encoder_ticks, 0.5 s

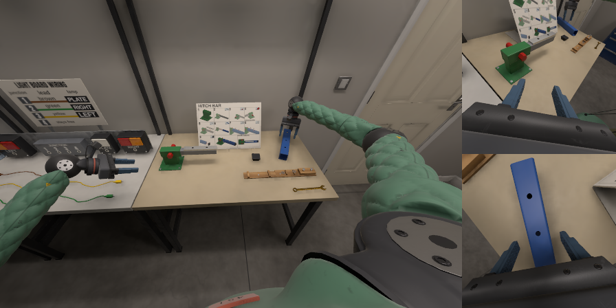R joints 61 63 -64 64 -92 96 -139, 787 -720 80, -19 17 -97, 67 74 0, 82. L joints 32 48 -32 111 -86 61 -40, 750 181 181, 23 -82 -53, -96 -26 0, 55. Torso joints 710. Camera 140 -35 677, 69 -29 -66, -39 -92 0
2747,2760,1323,2775,1002,3140,470,82,2416,2589,1685,3306,1065,2737,1593,55,710

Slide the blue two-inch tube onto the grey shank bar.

2732,2760,1322,2778,1003,3124,470,71,2416,2589,1685,3306,1065,2737,1593,55,710
